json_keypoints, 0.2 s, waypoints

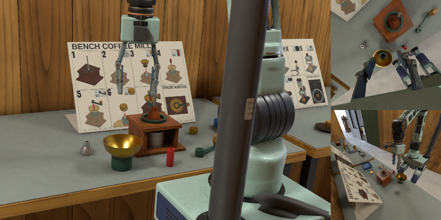R 443 52 210, 0 1 -100, -39 -92 -1, 72. Base. Camera -557 526 506, 83 -47 -31, -47 -88 7
{"arm": {"points": [442.4, 51.7, 330.0, 460.5, 94.7, 210.3, 424.9, 10.1, 209.7]}, "base": [0.0, 0.0, 0.000]}

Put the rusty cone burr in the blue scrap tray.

{"arm": {"points": [468.0, 18.8, 359.0, 478.0, 45.1, 239.1, 456.4, -6.4, 239.0]}, "base": [0.1, 0.2, 0.000]}
